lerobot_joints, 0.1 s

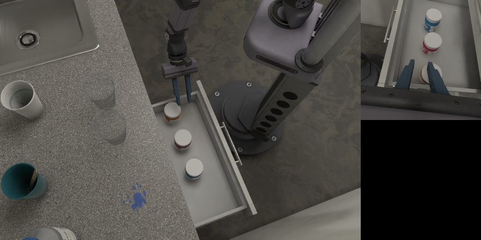R joints -30 62 105 66 40 15, 283 318 142, -38 46 -80, 73 68 4, 35. Torso joints 700. Camera 110 804 1254, 13 -34 -93, -90 -43 3
{"j1.pos": -30.5, "j2.pos": 62.5, "j3.pos": 105.0, "j4.pos": 65.7, "j5.pos": 40.4, "j6.pos": 15.1, "grip.pos": 27, "t1.pos": 700.5}

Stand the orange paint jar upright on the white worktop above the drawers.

{"j1.pos": -31.1, "j2.pos": 63.2, "j3.pos": 99.5, "j4.pos": 57.9, "j5.pos": 40.0, "j6.pos": 26.8, "grip.pos": 27, "t1.pos": 700.5}
